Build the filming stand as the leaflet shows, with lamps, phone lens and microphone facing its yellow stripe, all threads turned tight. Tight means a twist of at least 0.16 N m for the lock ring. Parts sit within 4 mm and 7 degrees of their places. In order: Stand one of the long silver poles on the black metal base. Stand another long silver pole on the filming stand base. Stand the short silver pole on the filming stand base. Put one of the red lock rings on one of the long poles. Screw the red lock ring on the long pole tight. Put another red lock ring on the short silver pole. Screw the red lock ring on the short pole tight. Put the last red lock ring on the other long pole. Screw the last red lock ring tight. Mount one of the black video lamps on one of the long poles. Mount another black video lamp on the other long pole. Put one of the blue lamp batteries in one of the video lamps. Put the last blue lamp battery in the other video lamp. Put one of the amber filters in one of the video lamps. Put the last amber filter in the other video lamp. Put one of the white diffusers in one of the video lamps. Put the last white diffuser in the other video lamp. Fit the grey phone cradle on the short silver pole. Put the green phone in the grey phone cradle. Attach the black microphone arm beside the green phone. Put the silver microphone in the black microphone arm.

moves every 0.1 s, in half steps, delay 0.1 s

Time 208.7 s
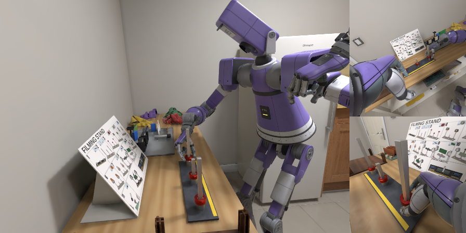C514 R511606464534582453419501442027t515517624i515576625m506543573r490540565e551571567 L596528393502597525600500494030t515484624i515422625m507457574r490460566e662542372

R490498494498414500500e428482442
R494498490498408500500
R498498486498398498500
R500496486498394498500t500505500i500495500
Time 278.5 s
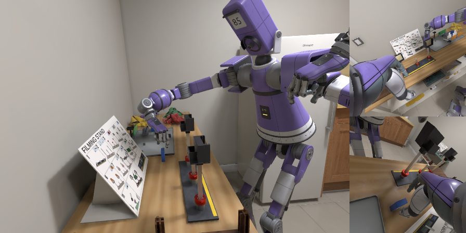C514 R478595485499600500565500424034t515513625i515581626m506543574r490540566e513535548 L596528393502597525600500494030t515484624i515422625m507457574r490460566e662542372

R500500500498578499500
R500502500498564499500
R500506500500548500500
R500512500500526500500
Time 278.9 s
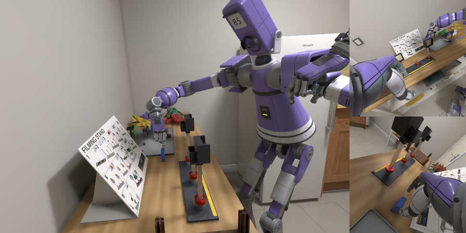C514 R478595485500600501518501402034t515513625i515581626m506543574r490540566e519533561 L596528393502597525600500494030t515484624i515422625m507457574r490460566e662542372

R500514500499512502500
R500510500499504502500
hold
hold
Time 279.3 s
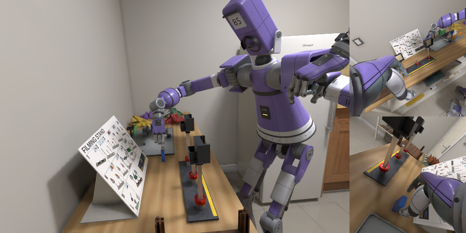C514 R478597485500600501505501400034t515513625i515581626m506543574r490540566e520533563 L596528393502597525600500494030t515484624i515422625m507457574r490460566e662542372

R500514500498502499500e498496499
R498528499e498504495
R498534499
R500532500
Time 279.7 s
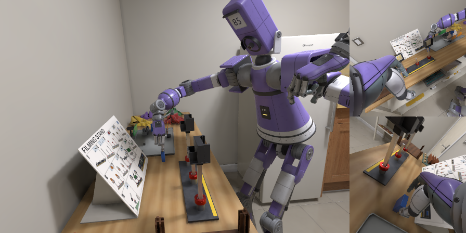C514 R478600485500600500504500400034t515513625i515581626m506543574r490540566e520533563 L596528393502597525600500494030t515484624i515422625m507457574r490460566e662542372

R500520500500502500500
hold
R500500500
Rt500505500i500498500
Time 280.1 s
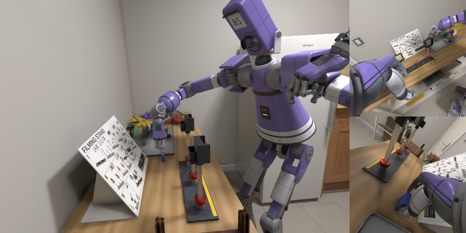C514 R478604484500600500503500400034t515513625i515581626m506543574r490540566e520535562 L596528393502597525600500494030t515484624i515422625m507457574r490460566e662542372

Rt500507500i500495500
hold
Rt500505500i500494500
Rt500504500i500494500
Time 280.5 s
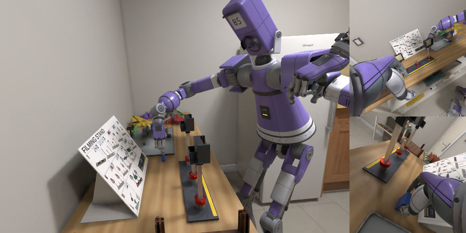C514 R478604484500600500503500400026t515519625i516576626m506543574r490540566e520535562 L596528393502597525600500494030t515484624i515422625m507457574r490460566e662542372

Rt500504500i500493500
Rt500500499i500497500
Rt500505499i500493498m500500499r500500499
Rt501510498i501489497m500500497r500500497
Rt501514498i501487497
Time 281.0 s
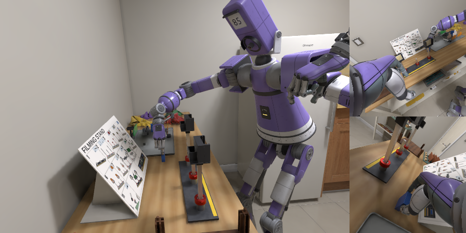C514 R478604484500600500503500400023t515520624i515572626m506543574r490540566e520535562 L596528393502597525600500494030t515484624i515422625m507457574r490460566e662542372

Rt501515497m500500497r500500497
R500496500m500500497r500500497
R500490500m500500497
R500484500i501487497m500500497r500500497
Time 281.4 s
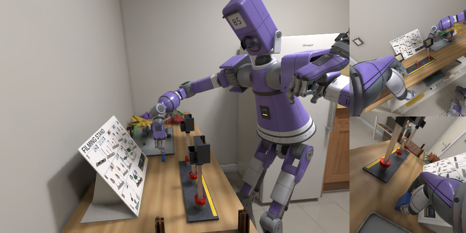C514 R478604485500600500503500400021t515521624i515571625m506544570r490540562e520535562 L596528393502597525600500494030t515484624i515422625m507457574r490460566e662542372

R500480500
R500486500m500500497r500501497
hold
Rt500513497i502487497m500500497r500501498
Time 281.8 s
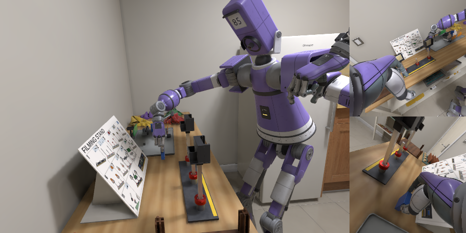C514 R478601484500600500503500400021t515522624i515571625m506544567r490541559e520534563 L596528393502597525600500494030t515484624i515422625m507457574r490460566e662542372

hold
R501496496m500501498r500501498
R508482480
R515464458
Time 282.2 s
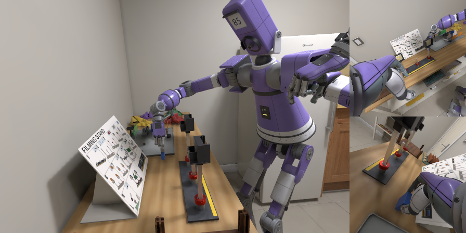C514 R478601484500600500503500400021t515521624i515571625m506544564r490542557e520534563 L596528393502597525600500494030t515484624i515422625m507457574r490460566e662542372

R522444434500498500500
R528432414
R530426409e472476452
R532422405500498500500e470470445
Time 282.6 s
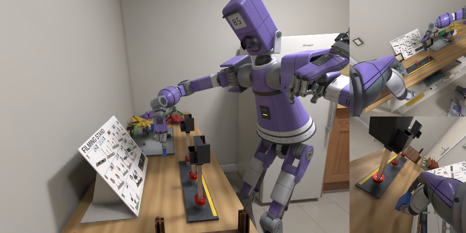C514 R482590472500600500504500400022t515521624i515571625m506545563r490542556e517532558 L596528393502597525600500494030t515484624i515422625m507457574r490460566e662542372

R530424409e473472439
R529426411e476474436
R530424409498498499500e478472431
R530426409e480468425
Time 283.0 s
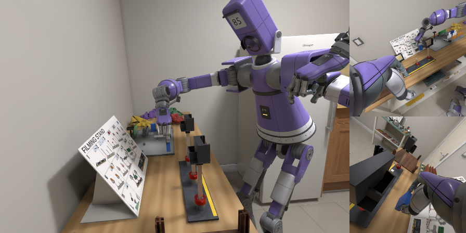C514 R489574452500600500505500400021t515521624i515571625m506545563r490542556e511525545 L596528393502597525600500494030t515484624i515422625m507457574r490460566e662542372

R533424408
R533424408
R530424409
R530424409499498502500
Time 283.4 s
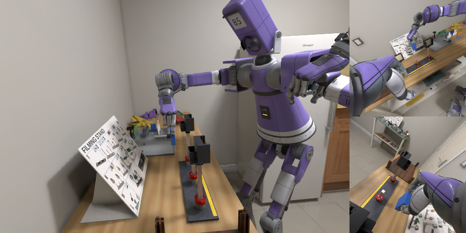C514 R495558432500600500506500400021t515521624i515571625m506545563r490542556e507519528 L596528393502597525600500494030t515484624i515422625m507457574r490460566e662542372

R530424409e509452409
R531424407e516450405
R530424409e525452405
R532426409497498501500e534452406
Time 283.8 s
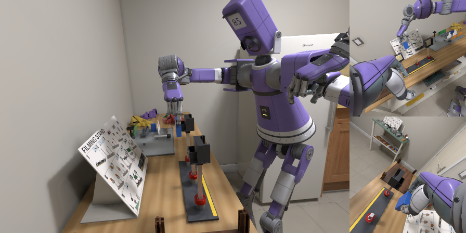C514 R501542413500600500507500400021t515521624i515571625m506545563r490542556e509509508 L596528393502597525600500494030t515484624i515422625m507457574r490460566e662542372

R530434415
R526452424
R520482439
R513514456
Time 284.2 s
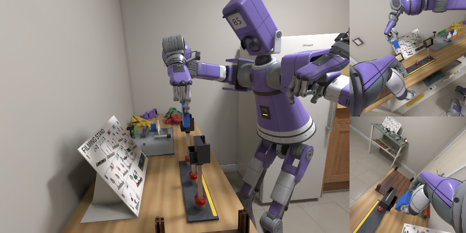C514 R508528394500600499508499400021t515521624i515571625m506545563r490542556e517500488 L596528393502597525600500494030t515484624i515422625m507457574r490460566e662542372

R507548477
R501572492
R499572497
R500558500500500500500
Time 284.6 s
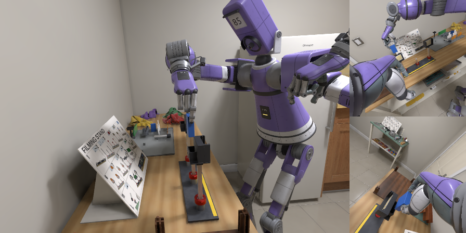C514 R510537388500600499508499400021t515521624i515571625m506545563r490542556e519505483 L596528393502597525600500494030t515484624i515422625m507457574r490460566e662542372

R502532501
hold
hold
hold
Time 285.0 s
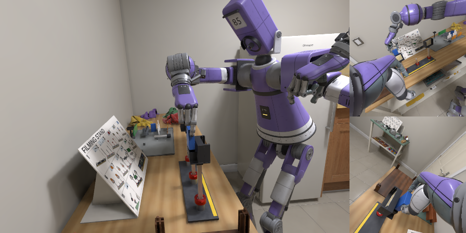C514 R510545388500600499508499400021t515521624i515571625m506545563r490542556e518509484 L596528393502597525600500494030t515484624i515422625m507457574r490460566e662542372

R504502500499502502500
R510504497501506503500e499490502
R507504499
R504500500
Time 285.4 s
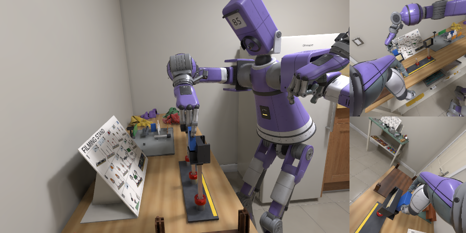C514 R511545388498600499505500400021t515521624i515571625m506545563r490542556e518509485 L596528393502597525600500494030t515484624i515422625m507457574r490460566e662542372

hold
hold
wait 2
R498500499500502500500
hold
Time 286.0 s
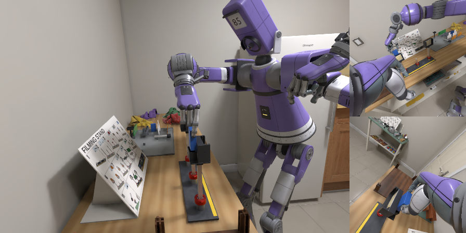C514 R511545388498600500505500400021t515521624i515571625m506545563r490542556e518508485 L596528393502597525600500494030t515484624i515422625m507457574r490460566e662542372

R497502501
R499504502
R500508500
R500508500
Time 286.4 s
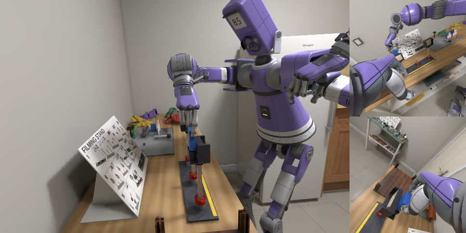C514 R511546388498600500504500400021t515521624i515571625m506545563r490542556e518509485 L596528393502597525600500494030t515484624i515422625m507457574r490460566e662542372

R500508500499502502500
R500508500
R500510500
R500510500
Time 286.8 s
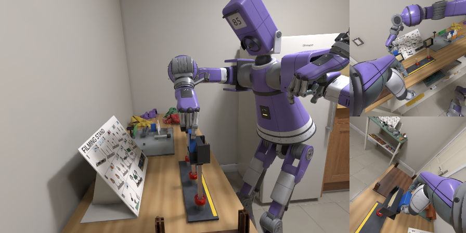C514 R511548388498600499503499400021t515521624i515571625m506545563r490542556e517509485 L596528393502597525600500494030t515484624i515422625m507457574r490460566e662542372

R500510500
R500510500
R502512501
R500512500
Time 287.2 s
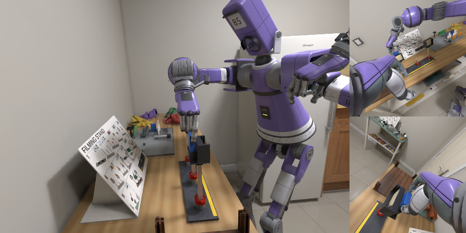C514 R511550388498600499503499400021t515521624i515571625m506545563r490542556e517511485 L596528393502597525600500494030t515484624i515422625m507457574r490460566e662542372

R500512500
R500512500
R500510500
hold
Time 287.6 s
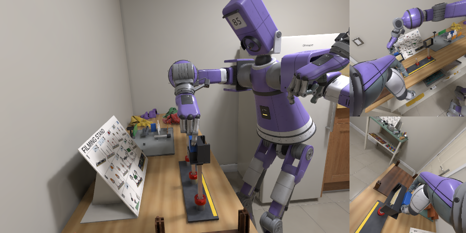C514 R511553388498600499503499400021t515521624i515571625m506545563r490542556e517512486 L596528393502597525600500494030t515484624i515422625m507457574r490460566e662542372

hold
R502500501t501512498i502488498r500501500
Rt500505499i501495499
Rt500499500i499500500r500499500
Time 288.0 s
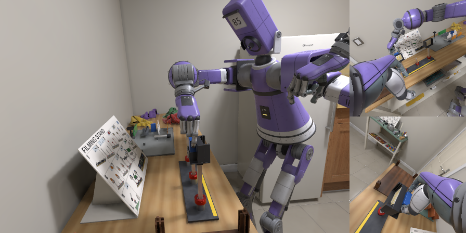C514 R511553388498600499503499400021t515521624i515571625m506545563r490543556e517513486 L596528393502597525600500494030t515484624i515422625m507457574r490460566e662542372

Ri500501500r500499500
Rt500498500i500502500
Rt500498500i500502500
Rt500496500i500504500
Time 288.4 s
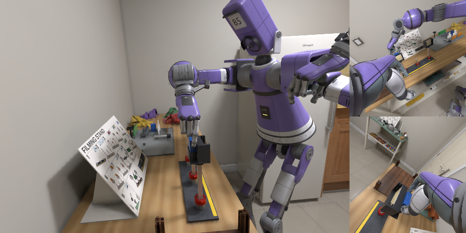C514 R511553388498600499503499400024t514520624i515573626m506545563r490542556e517513486 L596528393502597525600500494030t515484624i515422625m507457574r490460566e662542372

Ri500504500m500499505r500499504
Rm500500506r500499505
Rm500500506r500499505
Rm500500506r500499506
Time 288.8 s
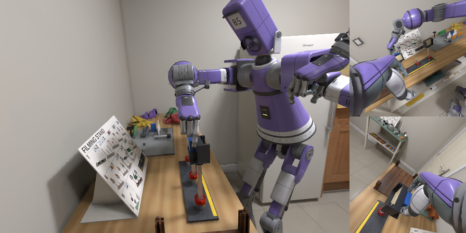C514 R511553388498600499503499400030t514516624i515577626m506544567r490541559e517513486 L596528393502597525600500494030t515484624i515422625m507457574r490460566e662542372

R500490500m500499505r500499505
R500478500
R500458500r500500502
R500440500
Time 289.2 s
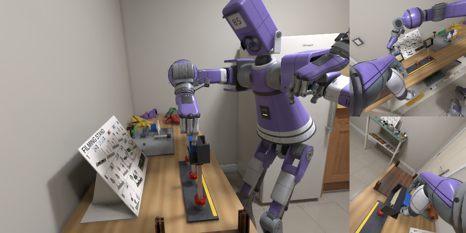C514 R511551388498600499503499400030t514516624i515578626m506543574r490540565e517511486 L596528393502597525600500494030t515484624i515422625m507457574r490460566e662542372

R500434500e507460492
R500442500e509462495
R500460500
hold
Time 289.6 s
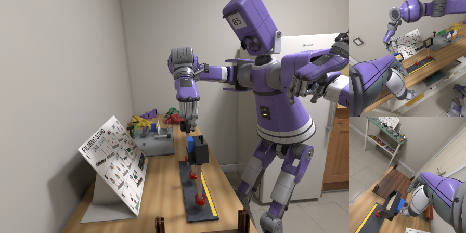C514 R511539388497600499503499400030t514516624i515578626m506543574r490540566e518504485 L596528393502597525600500494030t515484624i515422625m507457574r490460566e662542372

hold
hold
B497497496
B491489488
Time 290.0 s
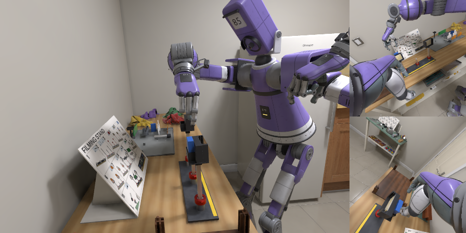C514 R511537388498600499503499400030t514516624i515578626m506543574r490540566e519503484 L596528393502597525600500494030t515484624i515422625m507457574r490460566e662542372

B485482480
B482478476
B484481480
B490489488
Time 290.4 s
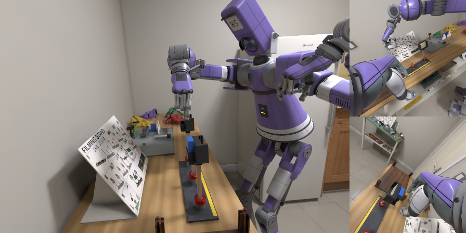C514 R507536405498600499497499400030t514516624i515578626m506543574r490540566e521503497 L593528404503597525599500489030t515484624i515422625m507457574r490460566e658542378

B496494493
B497491491
B494483484
B492477480
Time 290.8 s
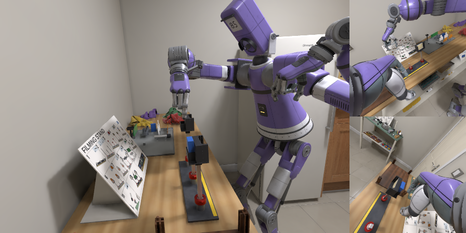C514 R505537411498600500495500400030t514516624i515578626m506543574r490540566e522503506 L591529408504597525599500486030t515484624i515422625m507457574r490460566e655542383

B492477479
B494482484
B497491492
B499494495
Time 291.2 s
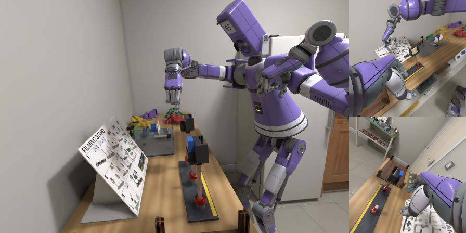C514 R500536429498600499489499401030t514516624i515578626m506543574r490540566e522503521 L585528421505597524598500480030t515484624i515422625m507457574r490460566e648542390

B500489490
B501481483
B501476479
B501476480
